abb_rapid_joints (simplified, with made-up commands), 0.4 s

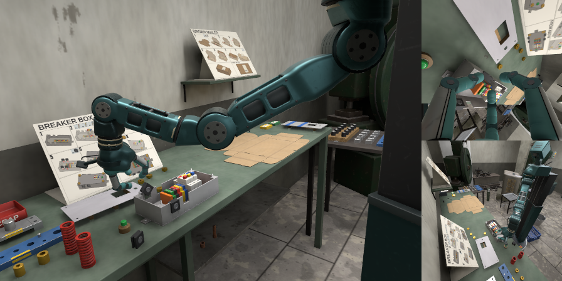R joints -59 55 56 -1 -103 104, 450 435 120, 52 -38 -77, 48 -62 62, 35, tips 0 -26 153, 22 13 153, -22 13 152. Torso joints 674. Base. Camera -351 553 433, 87 -42 -27, -44 -89 -6
MoveAbsJ [-59.3,55.0,56.0,-1.1,-103.1,104.4], v10, fine, tool0;
g_MoveTo 35.2;
Set_thumb [0.0,-26.1,152.7];
Set_index [22.4,12.9,152.6];
Set_middle [-22.4,12.9,152.2];
Set_torso [674.1];
Set_base [0.0,0.0,0.0];

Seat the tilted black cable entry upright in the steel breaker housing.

MoveAbsJ [-59.3,57.9,50.5,-8.2,-97.3,130.9], v80, fine, tool0;
g_MoveTo 35.4;
Set_thumb [0.0,-26.1,152.6];
Set_index [22.4,13.1,152.6];
Set_middle [-21.8,12.7,152.1];
